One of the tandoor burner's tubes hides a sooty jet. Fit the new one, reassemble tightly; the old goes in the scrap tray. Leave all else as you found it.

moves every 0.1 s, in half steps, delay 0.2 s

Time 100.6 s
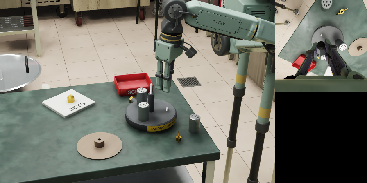C530 R524669566492600497439493421021e615637576

R465512571479604511500
R467518569477602511500e486538484
R468522565473598510500e488530487
R468526567471600508500
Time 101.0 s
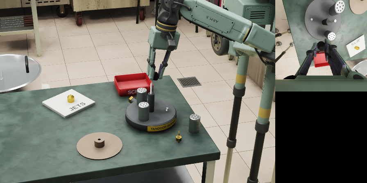C530 R517669581480598493403479486021e612644572

R466528567467600506500
R465530569465600507500
R463532573462594505500
R463532575462588505500
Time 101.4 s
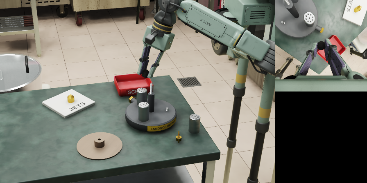C530 R510674595468594490421480557021e608651569

R470528564468568504500
R476522551478548503500
R488510528490524501500
hold
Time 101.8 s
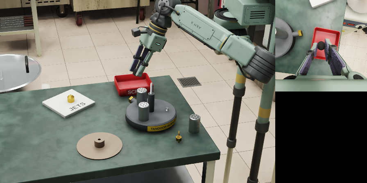C530 R503681609459590487466498594021e599655567

R500500500500502500500
hold
hold
R500522500
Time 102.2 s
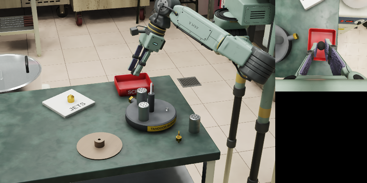C530 R502682612458590488473500596021e596656567

R500542500
R500550500
R500540500
R502530500
